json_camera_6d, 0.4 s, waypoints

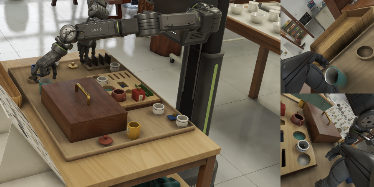R -220 -148 1803, -9 88 46, -38 40 -83, 63, tips 12 1 104, 20 77 106, 6 77 106, -9 34 56, -18 33 50. L -372 -61 1654, -8 88 46, 87 -16 47, 58, tips 12 -4 105, 19 -75 105, 5 -75 105, -8 -34 56, -17 -33 50. Base. Camera 1614, 9 -88 -46
{"right": {"position": [-0.220, -0.148, 1.803], "rotation": [0.919, 0.248, -0.306, -0.384, 0.396, -0.834], "gripper": 0.063, "thumb": [0.012, 0.001, 0.104], "index": [0.020, 0.077, 0.106], "middle": [0.006, 0.077, 0.106], "ring": [-0.009, 0.034, 0.056], "little": [-0.018, 0.033, 0.050]}, "left": {"position": [-0.372, -0.061, 1.654], "rotation": [-0.492, -0.438, 0.753, 0.867, -0.164, 0.471], "gripper": 0.058, "thumb": [0.012, -0.004, 0.105], "index": [0.019, -0.075, 0.105], "middle": [0.005, -0.075, 0.105], "ring": [-0.008, -0.034, 0.056], "little": [-0.017, -0.033, 0.050]}, "base": [0.000, 0.000, 0.000]}

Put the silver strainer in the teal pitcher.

{"right": {"position": [-0.318, -0.175, 1.837], "rotation": [0.773, 0.347, -0.531, -0.629, 0.311, -0.713], "gripper": 0.064, "thumb": [0.012, 0.001, 0.104], "index": [0.020, 0.077, 0.105], "middle": [0.006, 0.077, 0.106], "ring": [-0.009, 0.034, 0.056], "little": [-0.018, 0.033, 0.049]}, "left": {"position": [-0.374, -0.045, 1.663], "rotation": [-0.492, -0.437, 0.753, 0.867, -0.164, 0.471], "gripper": 0.045, "thumb": [0.012, -0.010, 0.105], "index": [0.019, -0.070, 0.105], "middle": [0.005, -0.069, 0.105], "ring": [-0.008, -0.034, 0.056], "little": [-0.017, -0.032, 0.050]}, "base": [0.000, 0.000, 0.000]}
